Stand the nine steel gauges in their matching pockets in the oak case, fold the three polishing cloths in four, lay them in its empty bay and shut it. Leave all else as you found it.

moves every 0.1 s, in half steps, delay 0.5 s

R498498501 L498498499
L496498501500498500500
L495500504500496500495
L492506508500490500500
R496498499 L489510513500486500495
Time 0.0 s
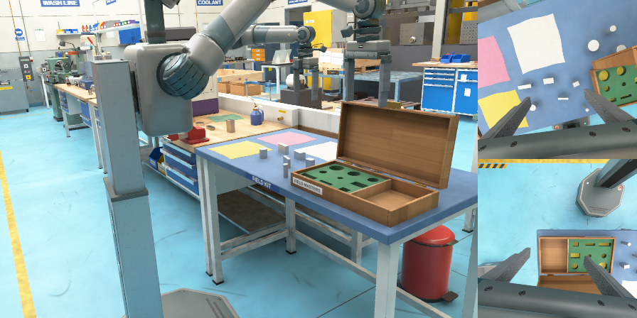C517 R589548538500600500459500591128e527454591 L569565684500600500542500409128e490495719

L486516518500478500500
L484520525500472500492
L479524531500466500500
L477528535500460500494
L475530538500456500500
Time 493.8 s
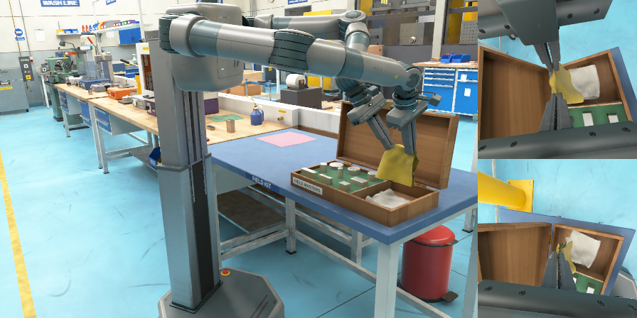C517 R629590547526592530422539451004e531506507 L620590564551586488422539451002e606492644

hold
R499500502 L501500502
R501504504501500498500 L503504503501500498500
R506510507503500495500 L506510507503500495500
R509516510504500493500 L509516510504500493500
R514524515506500490500 L514524515506500490500
R519530518507500488500 L519530518506500490500
R522534519507500488500e510538520 L524534520508500490500
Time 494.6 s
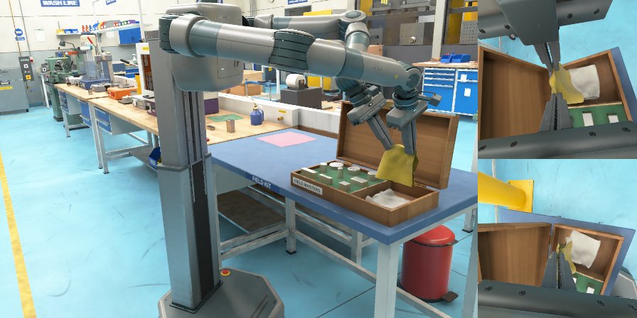C517 R629590547526592531422539451004e531506507 L620590564551585488422540451002e605492644

R526534520507502488500 L527534522508500490500
R529532521506502490500 L529532523506500490500
R531530521504502493500 L531528523504500491500
R531526523504500493500 L531528523504500491500
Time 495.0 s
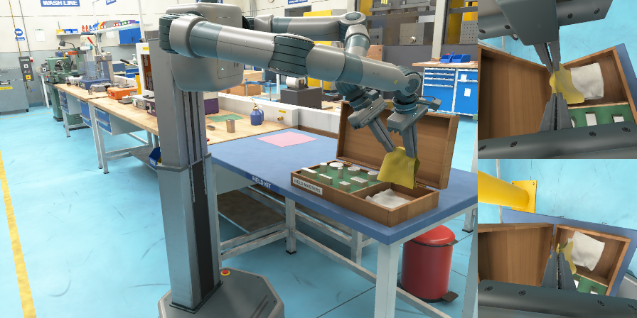C517 R632594550531589534424544452004e531510508 L622595566555583491424545452002e605494643

R527528522504500493500 L529528521504500493500
R511528511504500493500 L514530513504500493500
R496526499 L494528500
R476522488 L476522488
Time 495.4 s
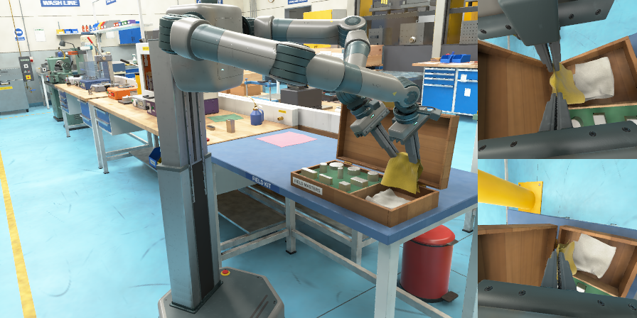C517 R637600552535586536426549454004e532515511 L627600569559581493427550454002e605498642

R463516479 L466516480
R459512478 L458512476
R456512475 L456512475
R456512477 L456512477
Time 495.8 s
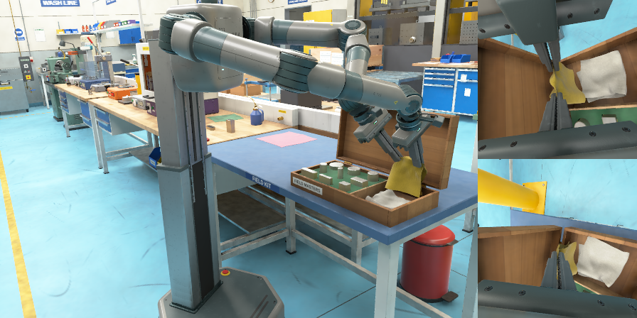C517 R639604554537585538428552455004e533520515 L630604570561579495428553455002e604501642

R456514477e471504469 L458514476
R457514479 L459514478
R459514478 L459516478
R464514481 L463514479
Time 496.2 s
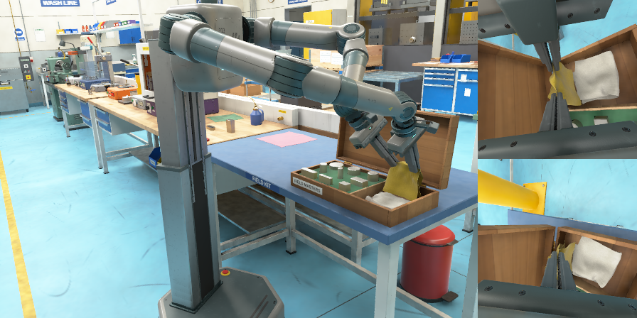C517 R633607550538584538428553455004e529522509 L624607566562579495428553455002e602504637

R469512484 L469512484
R476510488 L476510488
R483506492 L484506494
R489502497 L491504496
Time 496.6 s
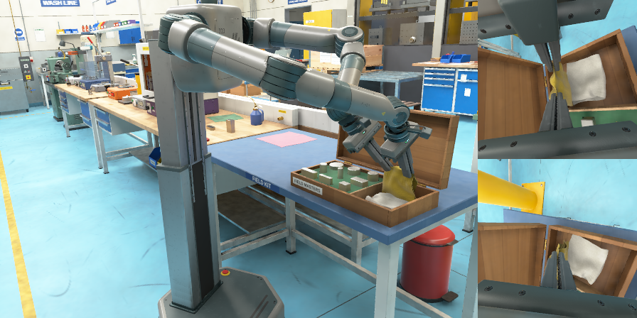C517 R627609546538584538428553455004e524522503 L618610563562579495428553455002e599507632

hold
L496500501
hold
hold
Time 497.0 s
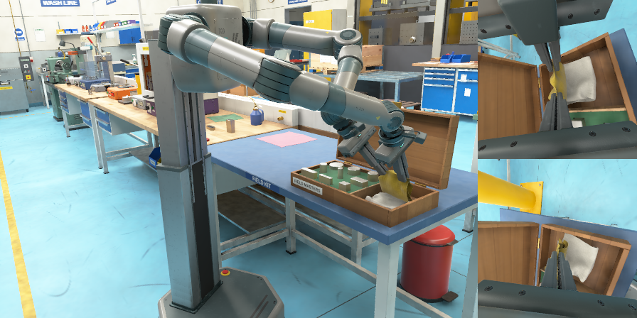C517 R624611544538584538428553455004e521523501 L614611561562578495429554455002e597509629

R496498501 L496500501
R494502500 L494502500
R491506498 L491506496
R486510495 L486510495
R481514493 L481514493
R476518488 L478518489
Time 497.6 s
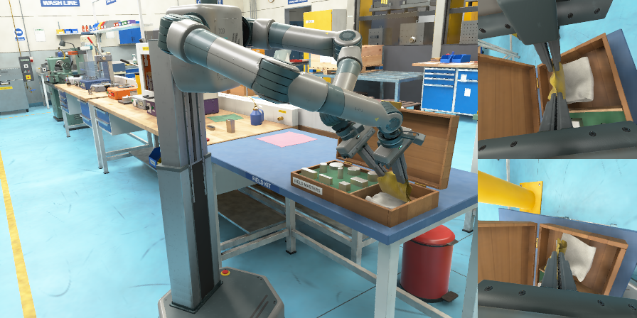C517 R623611544538584538428553455004e520523500 L614612560562579495428553455002e597510629

R472522487 L475522486
R472524487 L473524487
R473526487 L472526487
R474528488 L474528488
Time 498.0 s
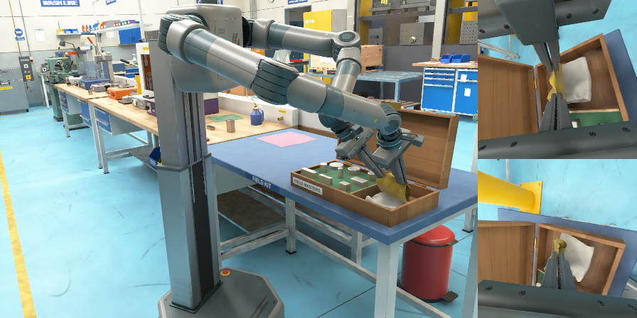C517 R622613543538584538428553455004e519524499 L612613559562579495428553455002e596511627

R476530490e490518501 L476530488
R477532492 L478532489
R479534491 L481534491
R481532493 L483532492
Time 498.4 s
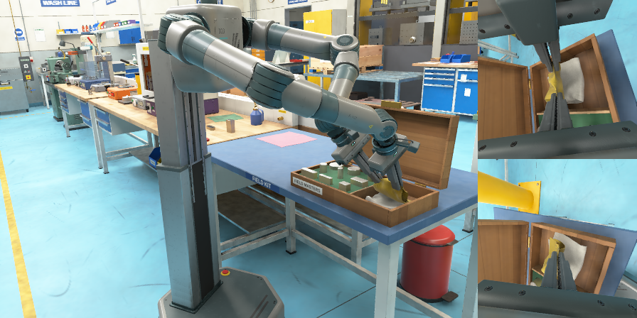C517 R618617540538584538428553455004e515526497 L608617557562579495428553455002e593515624

R486528494 L484530494499500502500
R488524495 L486524495
R491518496498500501500 L491518498
R493512498 L492512500
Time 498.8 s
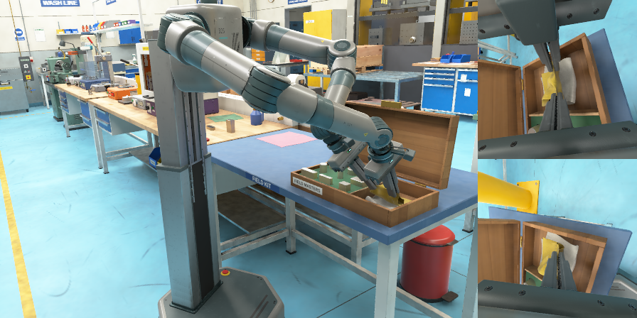C517 R614622539538584538428553455004e513528497 L605622555562578495429554455002e590519621

hold
L496502501
hold
R497498503
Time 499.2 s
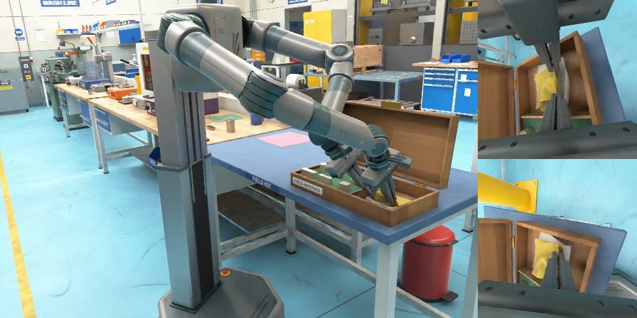C517 R612627537538584538428553455004e512531497 L603627553561579495428553455002e588522620

hold
hold
hold
hold
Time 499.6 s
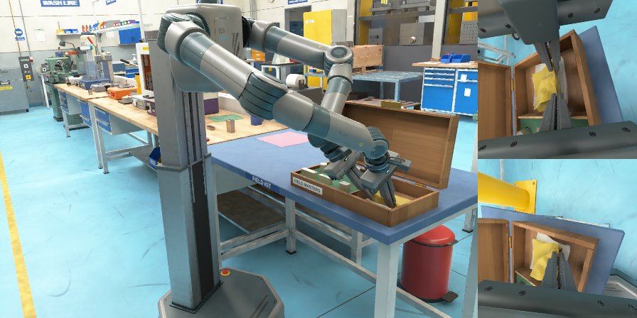C517 R612628537538585538428552455004e512531497 L602628553561579495428553455002e587523620

hold
L499498504
hold
hold
R497496503 L499496502
R494496502 L496496501
R491494498 L491494498
R488494495 L488494495
R488494495 L488494495
R489494497 L489494497
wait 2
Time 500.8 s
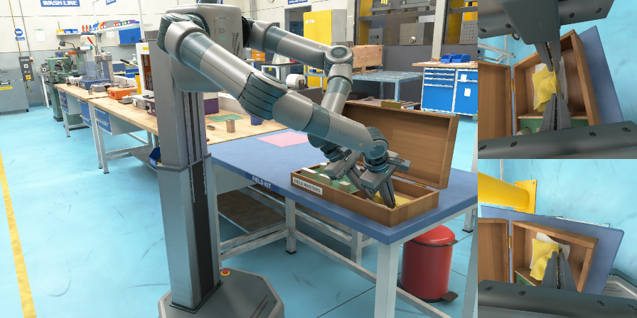C517 R611628537538585538428552455004e511531497 L602628553561579495428553455002e587523620

hold
hold
R499494502500500500512 L499496502500500500514
R499492502 L499492502
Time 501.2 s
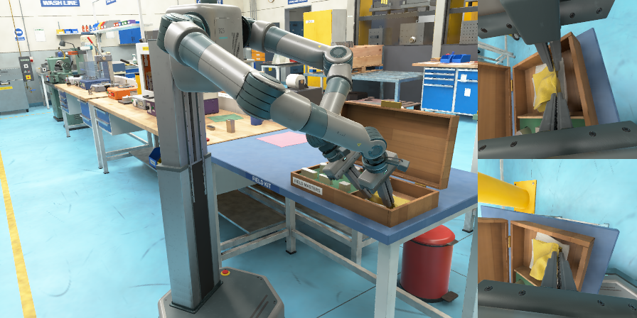C517 R610627536538585538428552455004e510531495 L601627552561579495428553455002e586523619

hold
hold
hold
R499496502
hold
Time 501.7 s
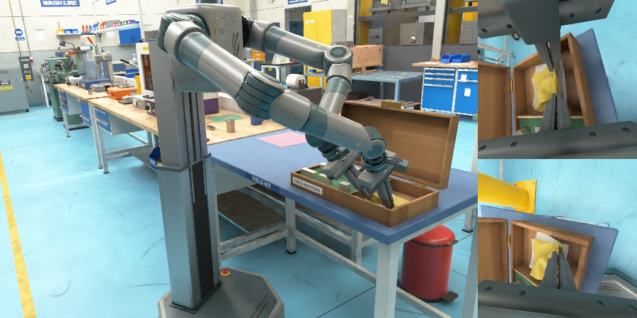C517 R610627536537585538428552455016e510531495 L600627552561579495428553455002e586523618

hold
hold
hold
R496494501 L496494501
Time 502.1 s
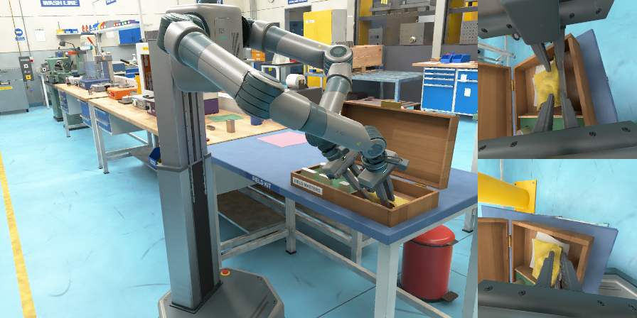C517 R610626535537585538428552455016e510530495 L600626552561579495428553455016e587522618

R494490500499500502500 L494490500498500501500
R489482497 L488482495497500503500
R484474494495500505500 L483476492495500505500
R479466491494500508500e507464488 L481466491494500510500
R479458491491500513500 L479458491493500512500
R484452494490500517500 L484454494490500515500
R489450499489500520500 L491452496488500518500
R494450502487500520500 L496452501487500520500
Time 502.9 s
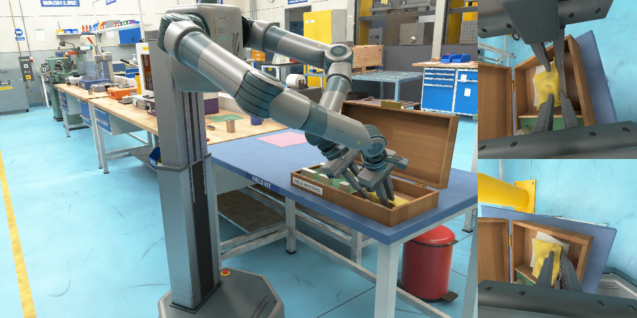C517 R609625535537585537427551454016e509529494 L599625551560580494428552454016e587521618

R497450503485500523500 L499450502485500523500
R502448506485500523500 L502448506485500523500
R505444509485500523500 L507442511485500523500
R513438517485500523500e562448543 L514438515487500522500
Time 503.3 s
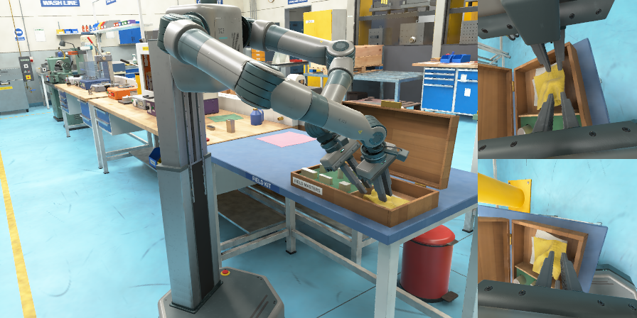C517 R606618533530590533423543452016e511521492 L596618550554584491424544452016e591516621

R518434520485500521500e565448548 L518436520487500522500
R521436523487500520500e562454553 L520438521487500520500
R521440523488500518500e560464554 L520442521488500518500
R518448520490500515500e551472550 L517448518490500515500
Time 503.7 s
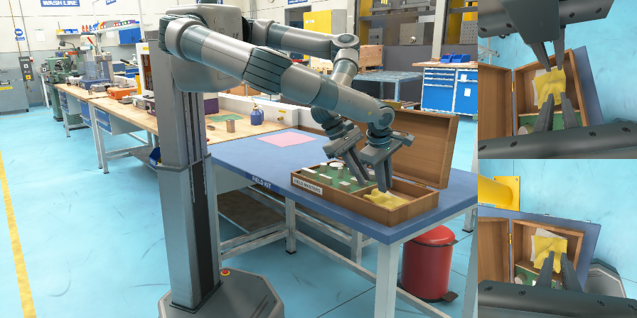C517 R606611534519595526419531450016e517513495 L597611550544588484420531449016e597510629

R515456517491500513500e541476545 L515456517491500513500
R509466512494500510500 L511466511
R507476509496500507500 L507476509495500505500
hold
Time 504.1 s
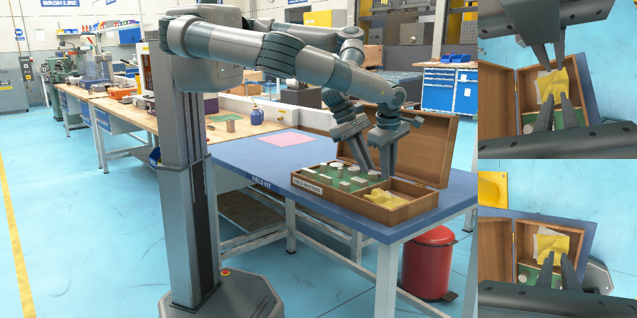C517 R609602536510597520417519448016e526505501 L599603552535591479417520448016e603504640

hold
hold
hold
R495496495 L501502502501500502500
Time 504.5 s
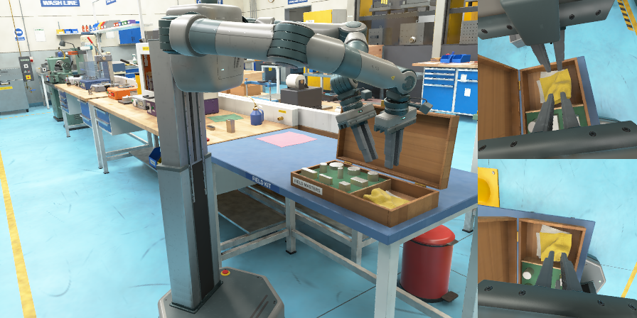C517 R612596538503599516416511447016e531501506 L602596555529592474416511447016e606500647

R491496490 L501510504501500504505
R484494480 L503522503504500507500
R477492469 L504534505505500509505
R469490457 L505546505508500512500
R464488445 L505558505509500516507
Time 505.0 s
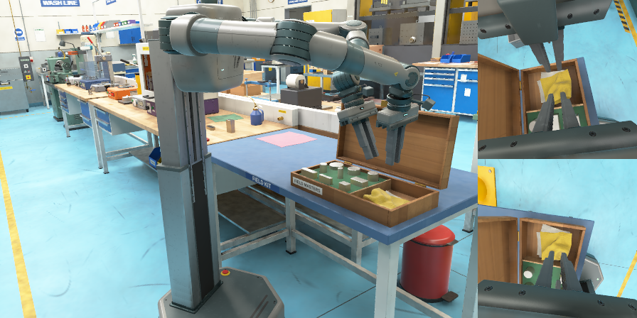C517 R612595538502599515416510447016e532501507 L602595555528592474416511447016e606500648

R462488446 L508568506509500518500
R466488451e471490471 L508578506510500520503
R473490464 L508582506509498516500
R483492476 L505584505506500513500
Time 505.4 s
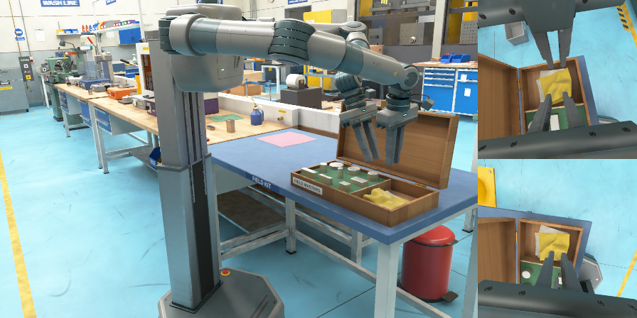C517 R610594535502599515416510447016e529500504 L603599555525594476416508447026e606503647

R490494486 L503580503
L503574503501500504500
R496498499 L499564502
L499552502
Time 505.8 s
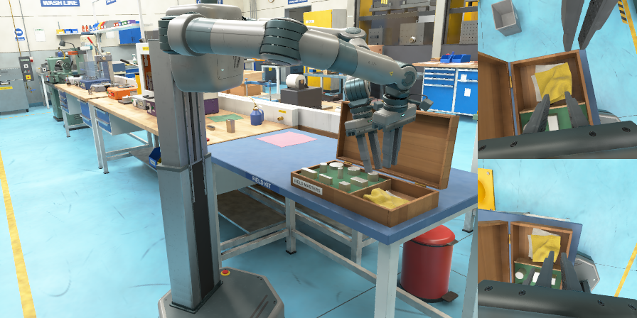C517 R605593527502599515416510447016e524499498 L605610556515597481415503447036e604510646

L499540502
L499526502
hold
L499506502
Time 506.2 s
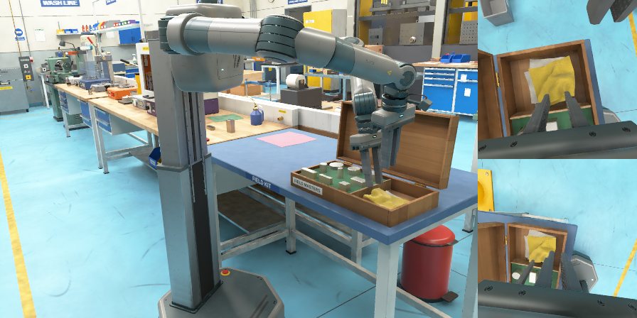C517 R604592524502599515416510447016e523498497 L605622556511598483415500447036e602518643

hold
hold
hold
hold
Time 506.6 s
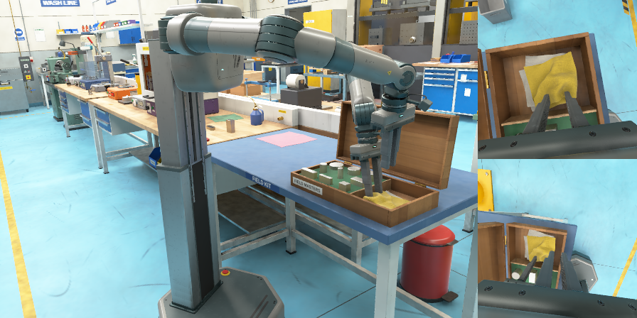C517 R603592524502599515416510447016e522498496 L605629556510598483415500447036e600522643

L499500502
L499502502
hold
L499502502
hold
L499502502
hold
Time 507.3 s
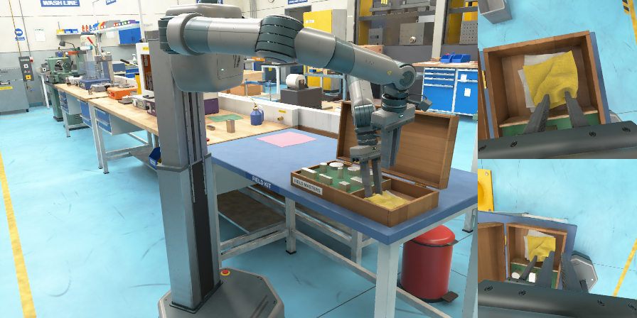C517 R603592524502599515416510447016e523498497 L605630556511598483415500447036e600522643

L498502501
L500502500
hold
L499502502
L499502502
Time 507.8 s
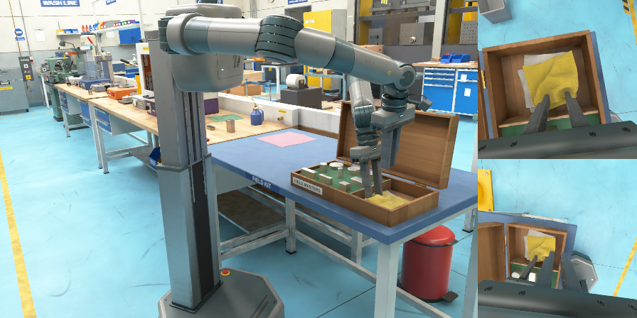C517 R603592524502599515416510447016e523498497 L605630556511598483415500447036e600523643

hold
L499502502
hold
L499502502
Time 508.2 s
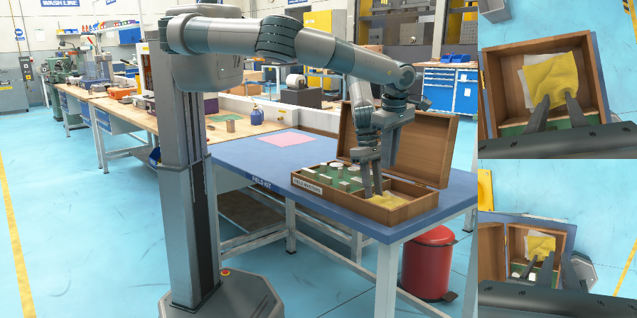C517 R603592524502599515416510447016e523498497 L606630556511598483415500447036e600523642

hold
hold
hold
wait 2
L498494501
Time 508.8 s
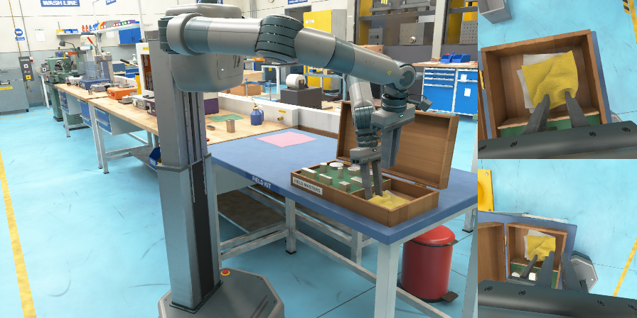C517 R603592524502599515416510447016e523498497 L606631556511598483415500447036e600523642

L498486501
L498472501
L497460503
L497442503
L495430504
L495422504
L494418502
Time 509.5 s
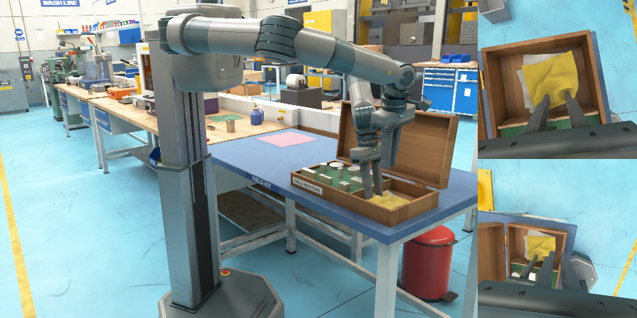C517 R603592524502599515416510447016e523498497 L605629556511598483415500447036e600522642

L495426504
L494436502
L497452503
L496464501
